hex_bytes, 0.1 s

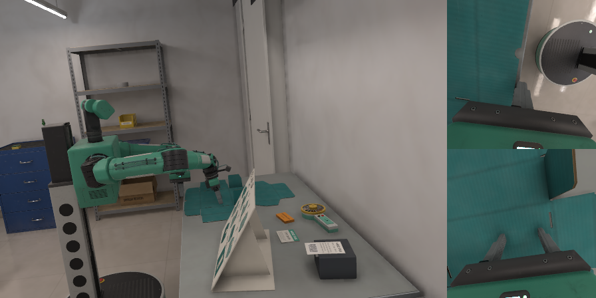R -75 630 1762, 22 98 2, 7 0 -100, 70. L -284 624 1877, 0 100 -1, -100 0 -8, 0. Base. Camera 647, -2 21 98, 100 9 0

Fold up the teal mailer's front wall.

8008008008008008005CD801802811800800800FFC800800800
